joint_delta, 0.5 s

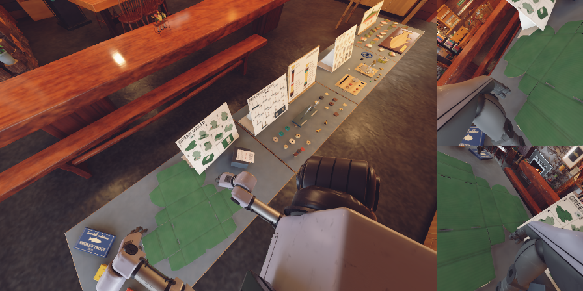R joints -35 -7 122 -4 -58 -15, 246 -251 927, -14 -11 -98, 98 15 -15, 96, tips 15 -12 123, 26 105 124, 5 106 125, -16 106 122, -40 102 103. L joints 5 -7 92 10 -74 -49, 467 187 927, -5 17 -98, -69 70 16, 96, tips 15 12 123, 26 -105 124, 5 -106 125, -16 -106 122, -40 -102 103. Torso joints 662. Base. Head -60 61. Camera 193 -57 1758, 24 -42 -87, -87 -50 0

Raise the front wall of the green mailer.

R501499500499499499500 L500501500502501500500 B508512479
